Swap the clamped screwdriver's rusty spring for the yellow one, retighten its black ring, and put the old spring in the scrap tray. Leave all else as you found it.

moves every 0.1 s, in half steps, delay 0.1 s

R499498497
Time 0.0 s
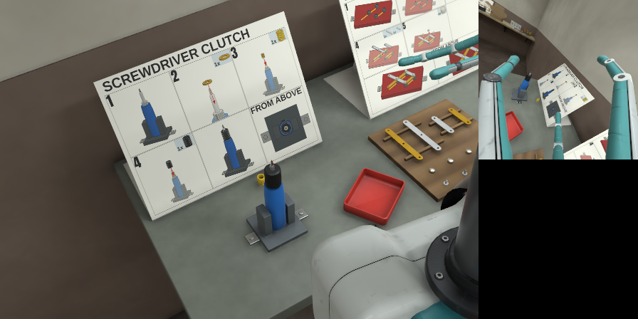C546 R560618430401507493492498600175t500404700i583548700m417548700e628674370

R495498496497500497500t500506500i495497500m505497500
R490498492491500495500t500512500i490494500m510494500
R483498488483502488500t500511500i490494500m510494500
R475500485472504482500t500511500i491495500m509495500
R470500483465506478500t500511500i490495500m510495500
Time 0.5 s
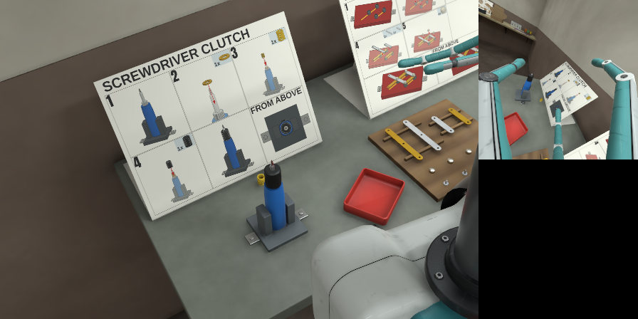C546 R558618429401511493493505600153t500417700i572541700m428541700e629673370

R466500482462508476500t500511500i491495500m509495500
R464500482462508476500t500511500i491495500m509495500
R464500482462510475500t500511500i491494500m509494500
R464500482464510475500t500511500i491494500m509494500
R466502482464512475500t500511500i490494500m510494500
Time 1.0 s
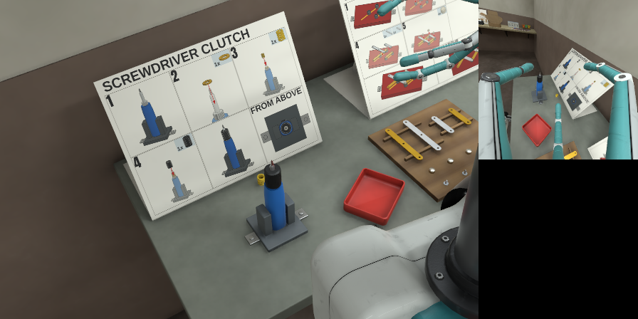C546 R551620425404528493503535594116t500436700i556532700m444532700e638666371

R465502480463514477500t500511500i490495500m510495500
R464502482463516477500t500511500i490495500m510495500
R464500482466516476500t500512500i490494500m510494500
R466500482466518476500t500512500i490494500m510494500
R466502482466518476500t500512500i490494500m510494500
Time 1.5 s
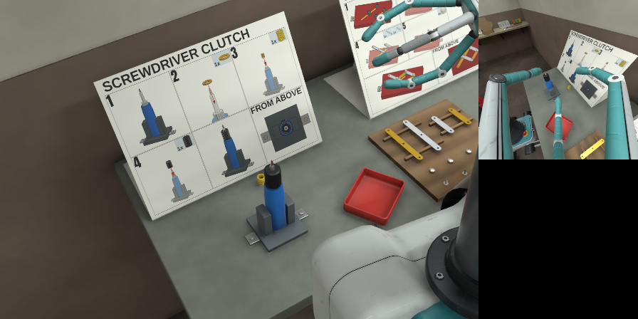C546 R544622422410543493522558579078t500456700i540523700m460523700e645655376

R464502482466520476500t500512500i489494500m511494500
R464502482468522476500t500506500i489494500m511494500
R464502482470524477500t500505500i495497500m505497500
R464502482470524477500t500503499i498499499m502499499
R464502482470524477500t500511498i490494497m510494497
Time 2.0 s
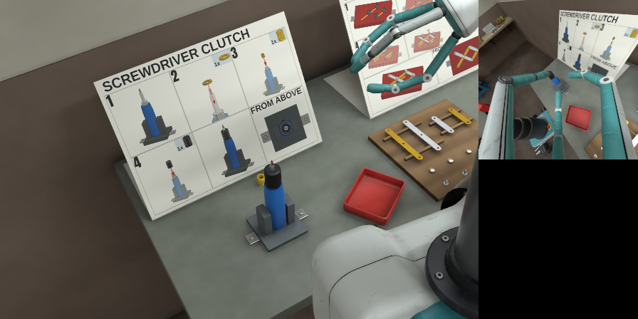C546 R537625418419558494545569556048t500470700i526515700m474515700e651641382

R461502483470526477500t500501500i499499500m501499500
R462502481470526477500t500505499i492495499m508495499
R463502483472528476500t500496501i504502501m496502501
R464504482472528476500
R464504482474530476500t500496501i505503501m495503501
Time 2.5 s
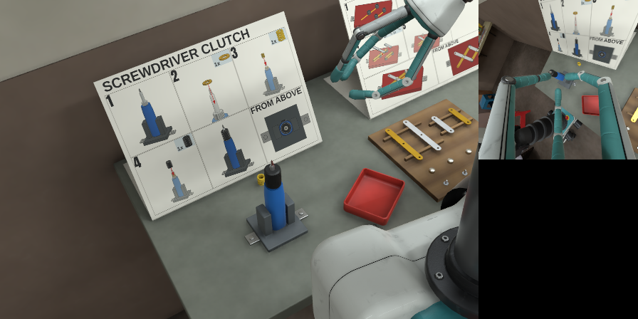C546 R529627415430571495567569528037t500474699i521512699m479512699e646630394

R462504481476532477500
R464504482476532477500
R464504482478532478500
R463504483479534476500
R462506481480534477500
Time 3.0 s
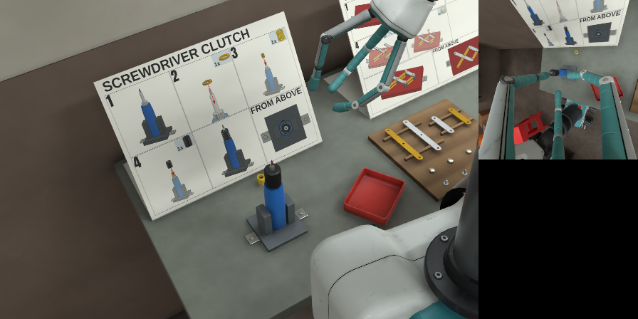C546 R522629412442581496582558497043t500472700i524514699m476514699e634625406

R462506481480536477500
R464506482482536477500
R464506482482536477500e440468535
R463508483484536478500e450456530
R464508482487538477500e455446527
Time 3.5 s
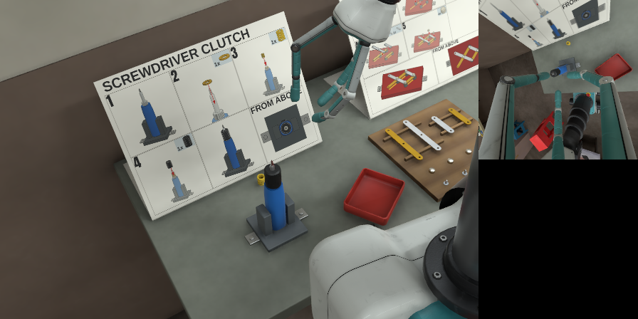C546 R515631408457590497585540466043t500472700i524514699m476514699e618619416

R466508482487538477500e456442523
R464508482489538477500e457438521
R463510483489538477500e456440519
R463510483491540478500e453440516
R466510482492540478500e449442512
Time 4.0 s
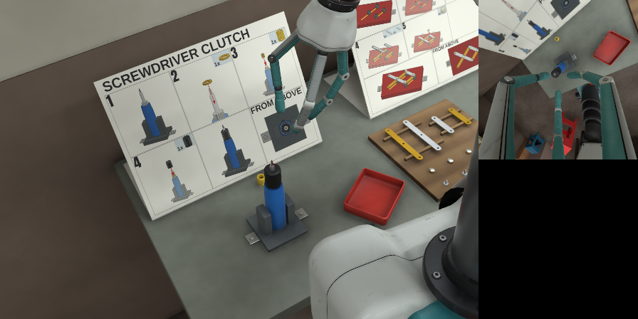C546 R508635405473596498577520439043t500472700i524514699m476514699e606606422

R466512482494540479500e448448510
R466512482494540479500e447448507
R465514484496540480500e444452504
R467516485499540478500e444452502
R472516484498538480500e448456499
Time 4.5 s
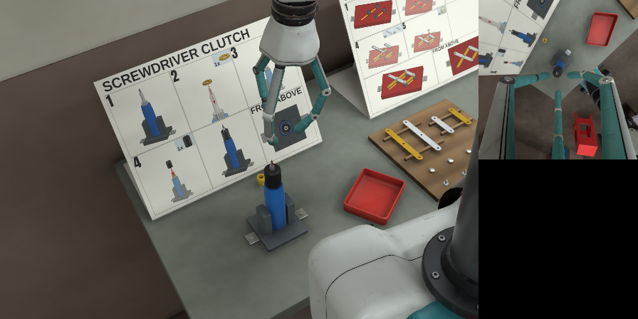C546 R502638402489599499555505417043t500472700i524514699m476514699e592593425

R475514487499534483500e454460497
R482512492500524487500
R489512494
R496508494501506498500
hold
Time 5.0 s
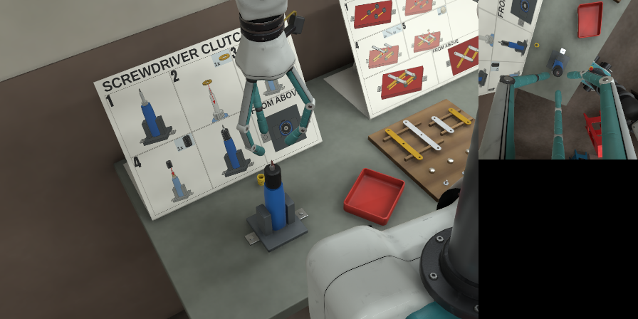C546 R498642400500600500538500408043t500472700i524514699m476514699e582585424

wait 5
R497498495
hold
hold
hold
Rt500501500
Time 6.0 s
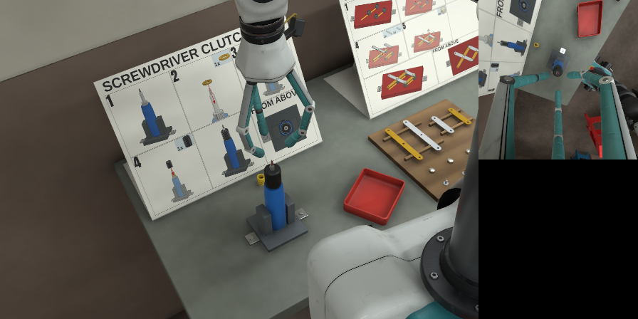C546 R498642400500600500537500407043t500472700i524514699m476514699e581585425

R499504497500504500500t500502500i498499500m502499500
R497512497500512500500t500508498i491495498m509495498
R497526497500524500500t500502500i499499500m501499500
R496536499500534500500i501501501m499501501
R496544499500542500500t500497501i503502501m497502501
R496546499500544500500
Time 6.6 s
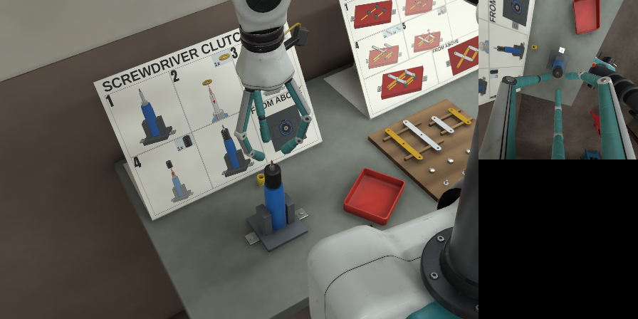C546 R498646400500600500525500403036t500476699i521512699m479512699e581587425

R497548497500544500500
R499546497500542500500
R499542497500538500500
R501536498500530500500
R499532497502520501500
